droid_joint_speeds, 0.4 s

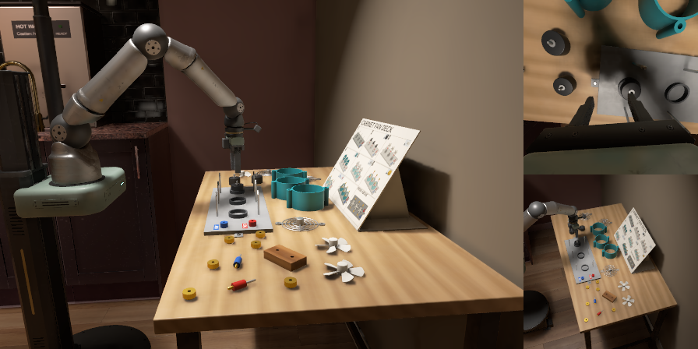R joints 13 43 41 99 -35 51 31, 553 145 93, 0 -1 -100, 20 -98 1, 61. Torso joints 531. Camera 559 -1179 374, 7 97 -23, 100 -7 -2

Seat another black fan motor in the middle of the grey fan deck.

[-0.44, 0.16, -0.06, -0.24, 0.00, 0.06, 0.32, 0.44, 0.000]
